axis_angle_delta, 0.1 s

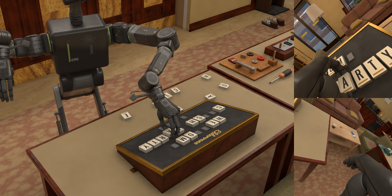R 367 -360 216, -1 0 -100, 99 -15 -1, 96, tips 15 -12 123, 21 106 124, 4 106 125, -13 107 122, -28 104 102. L 711 218 91, 24 10 -97, -92 -30 -26, 40, tips 15 -16 124, 23 -72 126, 6 -72 125, -10 -42 56, -22 -41 51. Base. Camera 1721 -274 996, -78 30 -55, 36 93 0

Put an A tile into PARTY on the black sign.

right position: 0.0 0.0 0.0; rotation: -0.29 0.95 0.10 0.1
left position: 0.2 0.1 -0.8; rotation: 0.03 -0.05 1.00 0.5; gripper: 2.6; thumb: 0.2 -2.5 -0.6; index: -0.1 1.4 -0.3; middle: 0.0 1.2 -0.3; ring: 0.0 0.0 0.0; little: 0.1 0.1 0.1
base: 0.0 0.0 0.0
